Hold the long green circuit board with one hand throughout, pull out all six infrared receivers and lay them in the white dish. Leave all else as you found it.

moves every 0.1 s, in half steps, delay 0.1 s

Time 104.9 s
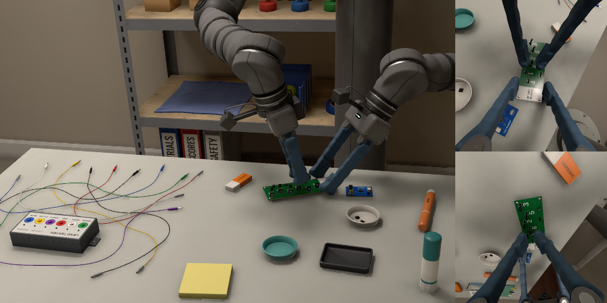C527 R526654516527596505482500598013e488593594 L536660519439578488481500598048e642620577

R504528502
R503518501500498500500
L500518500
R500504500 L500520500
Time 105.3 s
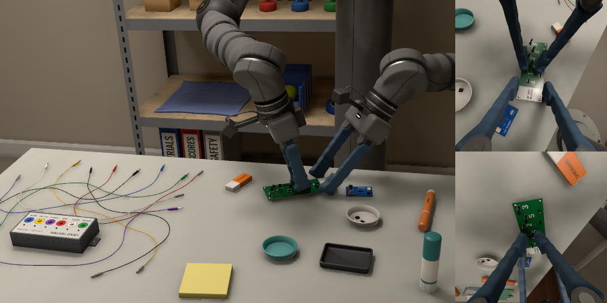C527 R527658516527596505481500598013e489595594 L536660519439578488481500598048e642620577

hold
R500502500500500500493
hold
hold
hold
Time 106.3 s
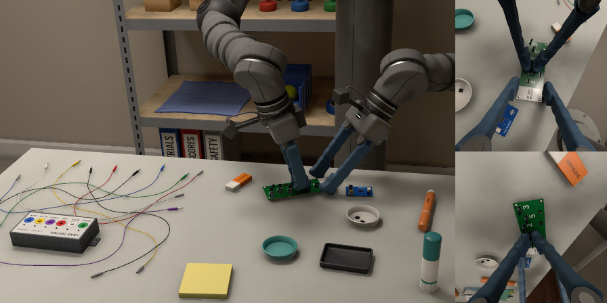C527 R527658516527596505481500598003e490595594 L536660519439578488481500598048e642620577

R500488500
R500488500
hold
hold
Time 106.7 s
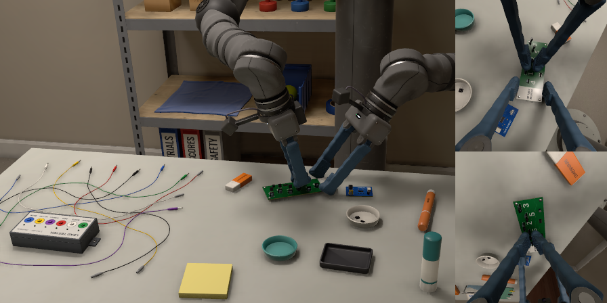C527 R527657516527596505481500598002e489594594 L536660519439578488481500598048e642620577

hold
R499500498
hold
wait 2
R501492497497500499500
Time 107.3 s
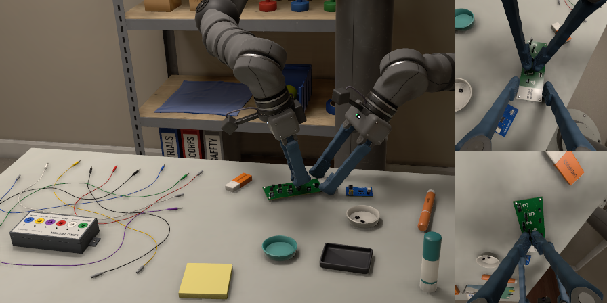C527 R527656516527596505481500598002e489594594 L536660519439578488481500598048e642620577

R505482492495500499500 L502518499
R519474477489498497500
R536474460485496498500
R556482438479496496500
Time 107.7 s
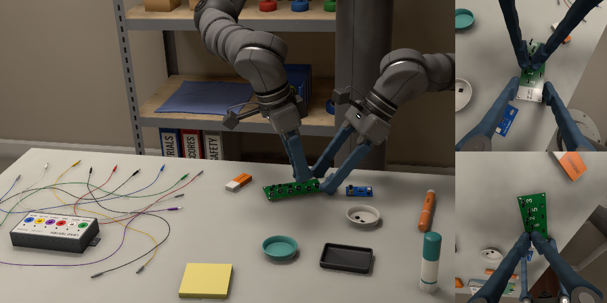C527 R529653514528596501480505598002e488594594 L536660519439578488481500598048e642620577

R568490427474496495500
R573498419473494493500
R574500418471494494500
R569504424474494495500
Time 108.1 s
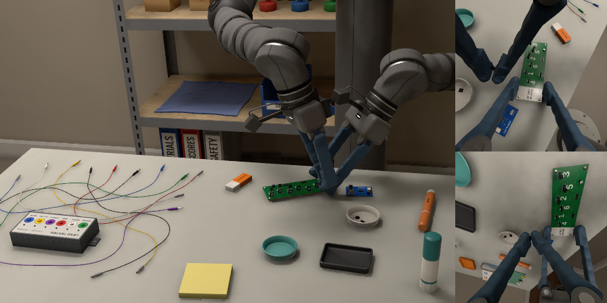C527 R540651501531594488477519595002e496592590 L536660519439578488481500598048e642620577

R560508433475496497500
R542514449480498498500
R527516467
R513512483493500500500
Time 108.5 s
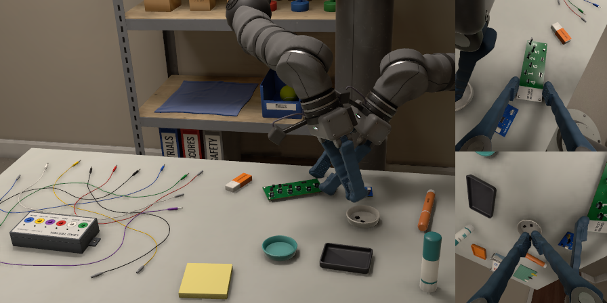C527 R550653490533591477475532591002e506591586 L536660519439578488481500598048e642620577

hold
hold
hold
hold
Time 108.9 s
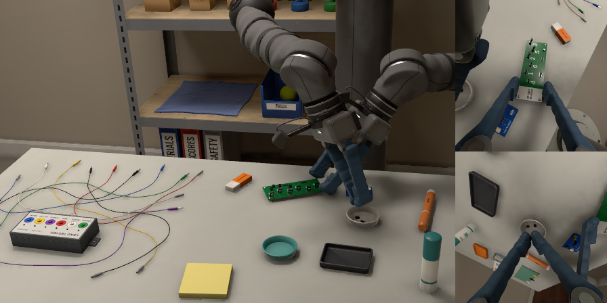C527 R551654489533591475475534591002e508591586 L536660519439578488481500598048e642620577

hold
R501508497
R502516496
R502520496
R501518497
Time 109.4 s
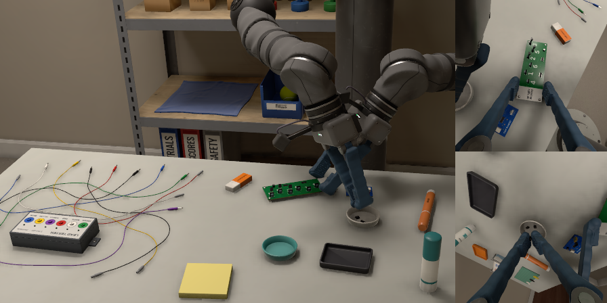C527 R551655489533591475475534591002e509591586 L536660519439578488481500598048e642620577

R499514498
R499508498500500500507
R500502500
R500496500
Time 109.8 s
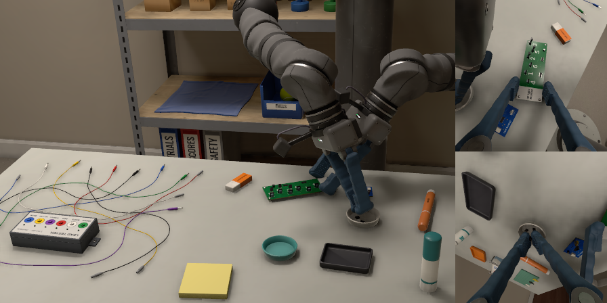C527 R552657488534591475475534591002e510591585 L536660519439578488481500598048e642620577

R498490501
R495482503503500501500
R480470514510502501500
R463460527516504504500
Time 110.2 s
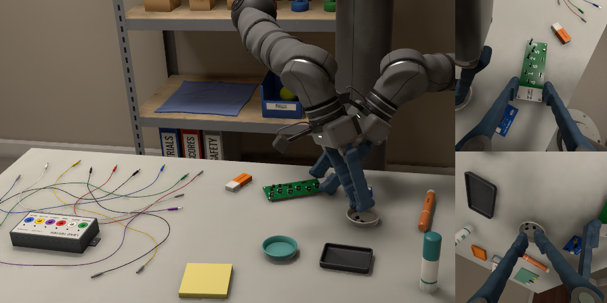C527 R551655489533591476475533591013e509591586 L536660519439578488481500598048e642620577

R438468549522506505500e448490506
R417484568527506507500
R401498580529506506500
R398504582531506505500
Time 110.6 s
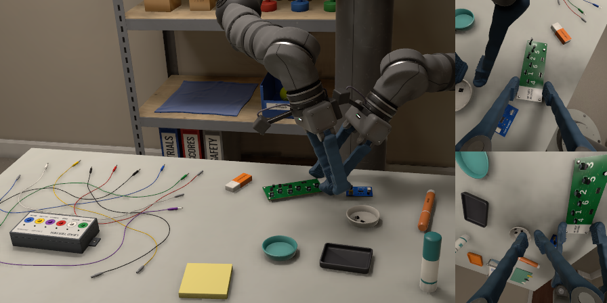C527 R540650498529595487478520595013e501590587 L536660519439578488481500598048e642620577

R410512575529506506500
R424520564526504505500
R450524544519502505500
R467524527513502502500
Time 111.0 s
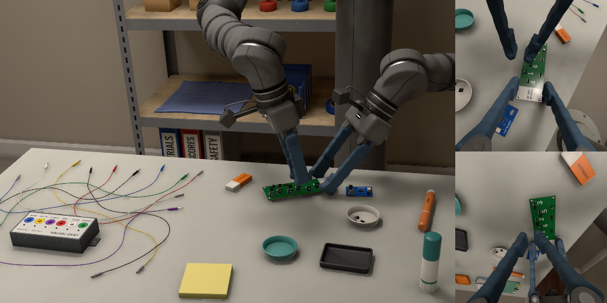C527 R525652511526596501481505598013e490591592 L536660519439578488481500598048e642620577

hold
hold
hold
R499502498501500502500
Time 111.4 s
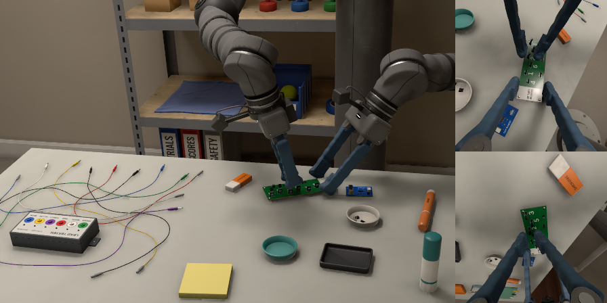C527 R522654513526596504482501598013e489592593 L536660519439578488481500598048e642620577

hold
hold
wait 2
R502512499
R504522500
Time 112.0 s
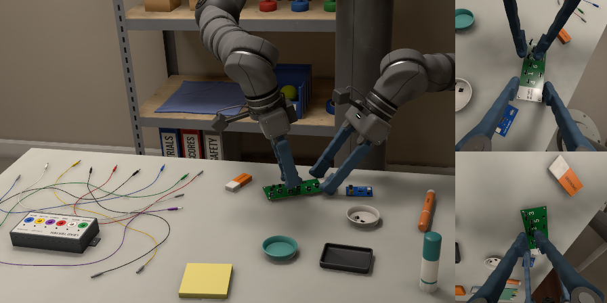C527 R522655513525597505482500598013e489592592 L536660519439578488481500598048e642620577

R504524500502500499500
R503518501
R500510500 L502522499
L502524499
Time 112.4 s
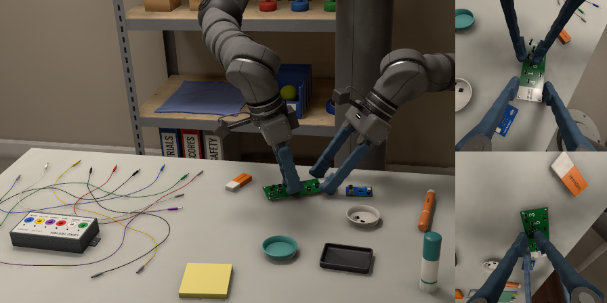C527 R523658513526597505482500598013e491593592 L536660519439578488481500598048e642620577

hold
R499502498500500500493
hold
hold
hold
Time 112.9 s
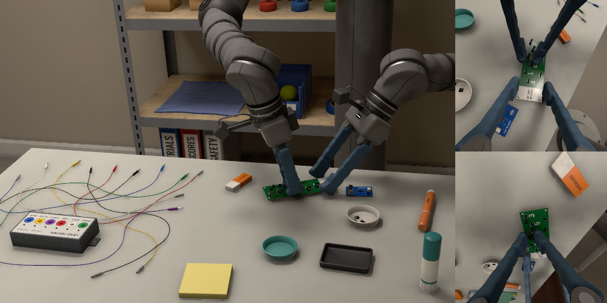C527 R523658513526597505482500598004e491593592 L536660519439578488481500598048e642620577

hold
R500500500
R500498500
R500494500
R500492500
R500490500
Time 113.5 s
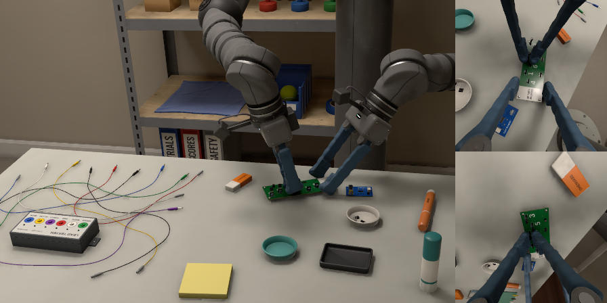C527 R523658513526597505482500598003e491593592 L536660519439578488481500598048e642620577

R500488500
hold
hold
hold
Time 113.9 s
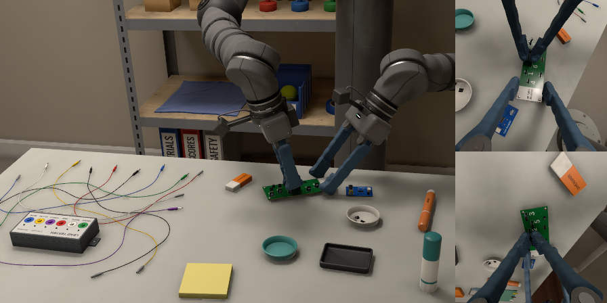C527 R523656513525597505482500598001e490592592 L536660519439578488481500598048e642620577

R499500498
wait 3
R499502498
hold
hold
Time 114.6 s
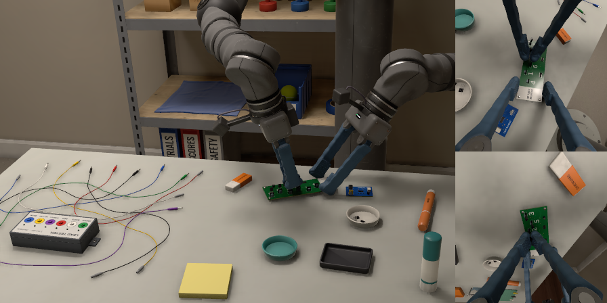C527 R523656513526597505482500598001e490592592 L536660519439578488481500598048e642620577

hold
R504492495497500499500
R510484489495500499500 L502522499
R527480475489498497500
R548482460484496496500
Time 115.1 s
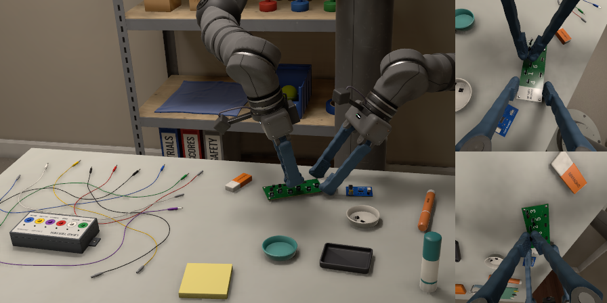C527 R524655512526597503482502598001e490592592 L536660519439578488481500598048e642620577

R571488443478494495500
R583494432475494494500
R591498427473494493500
R593500426471494494500
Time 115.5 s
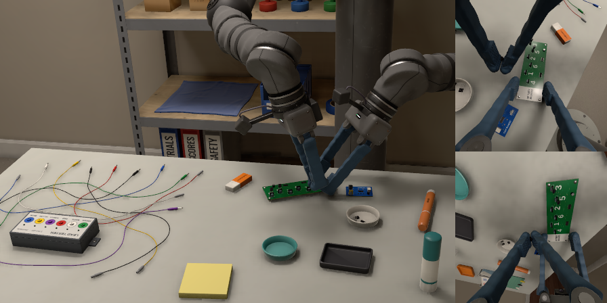C527 R536652502529595492478515597001e496591589 L536660519439578488481500598048e642620577

R584502431474494495500
R575504439476494496500
R554508454482496497500
R535508469486498497500
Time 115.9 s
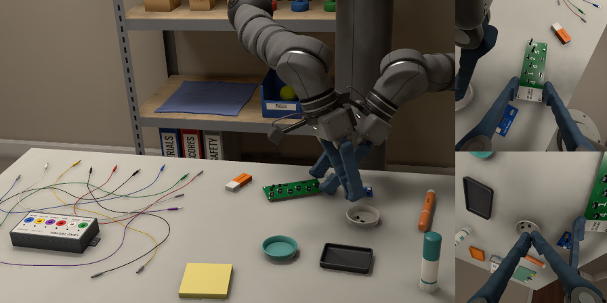C527 R550653491533592479475530592001e507590585 L536660519439578488481500598048e642620577

R517506483492500498500
hold
hold
hold
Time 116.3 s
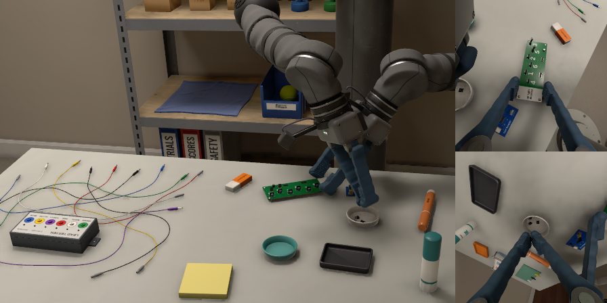C527 R554653488534591475475534591001e511589585 L536660519439578488481500598048e642620577

hold
R499510498
R499518498
R499520498
R499518498
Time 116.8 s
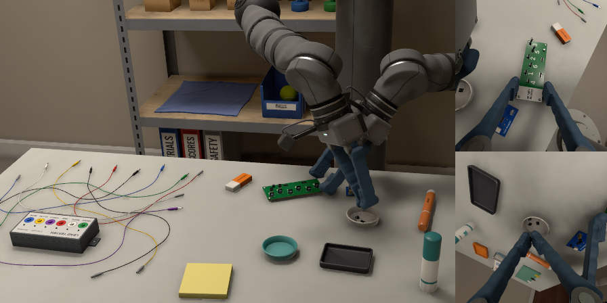C527 R554655488534591475475534591001e512590585 L536660519439578488481500598048e642620577

R499514498
R499508498500500500507
R499502498
R499496498
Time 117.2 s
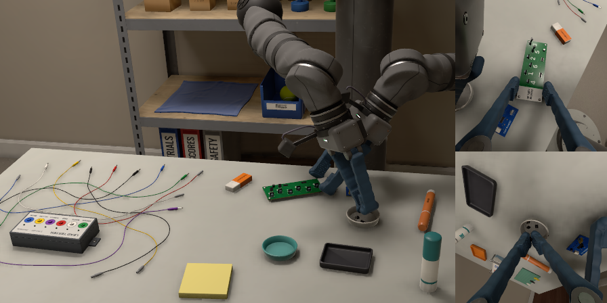C527 R554657487534591475475534591001e512590585 L536660519439578488481500598048e642620577

R498490501
R495484503503500501500
R482472513508502502500
R467462522514504503500
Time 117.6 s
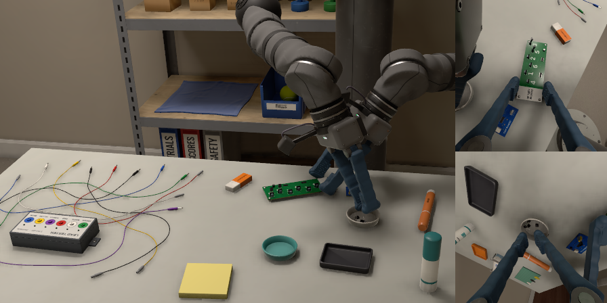C527 R553655488534591476475533591013e511590585 L536660519439578488481500598048e642620577

R442468539518504503500
R421482555521504504500
R406496566524504504500e427506523
R401500569525504503500
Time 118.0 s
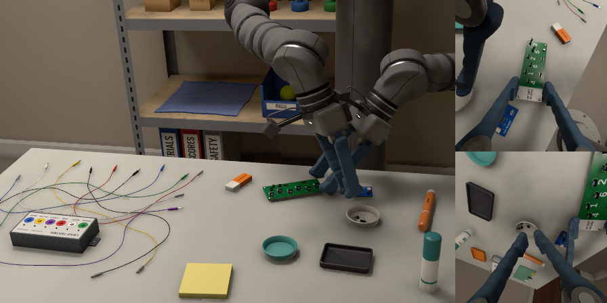C527 R545650494531593483477525594013e504590586 L536660519439578488481500598048e642620577

R401504569525504503500
R404506569525504503500
R413514561524504504500
R428522550521504504500
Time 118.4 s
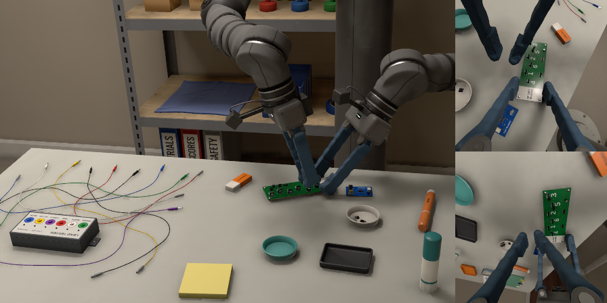C527 R528650506529596495480511597013e491591591 L536660519439578488481500598048e642620577

R451526534515504502500
R471524522510502501500
R486514511
hold
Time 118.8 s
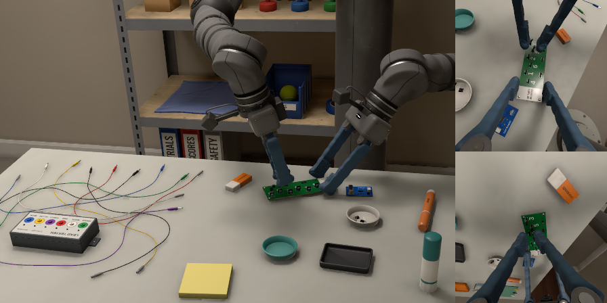C527 R517654514527596504482501598013e486592594 L536660519439578488481500598048e642620577

hold
hold
R502514499503500501500
R504526500
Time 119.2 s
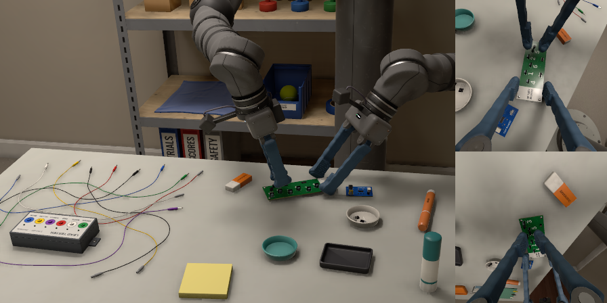C527 R517654514527596504482501598013e486592594 L536660519439578488481500598048e642620577

R504528500
R503520501
L503526501
L503528501
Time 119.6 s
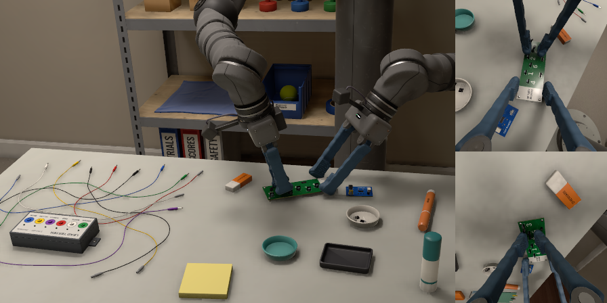C527 R518658515527596506482499598013e488593593 L536660519439578488481500598048e642620577

hold
R499502498500500500493
hold
hold
hold
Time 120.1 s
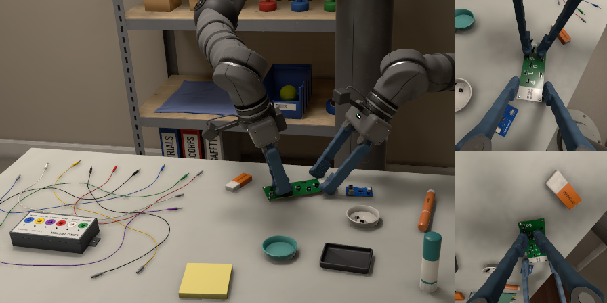C527 R518659514527596505482500598005e488593593 L536660519438578488481500598048e642620577

hold
R500500500
R498496501
R498494501
R498492501
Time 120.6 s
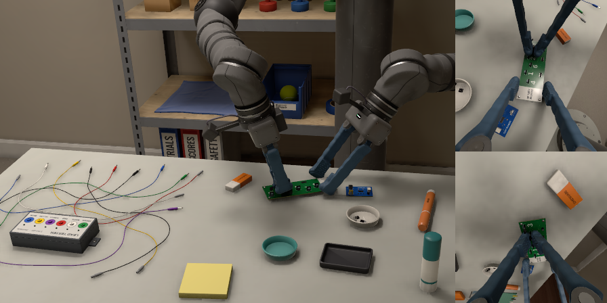C527 R518659514527596505482500598003e489593593 L536660519438578488482500598048e642620577

R500490500
R500488500
hold
L502530499
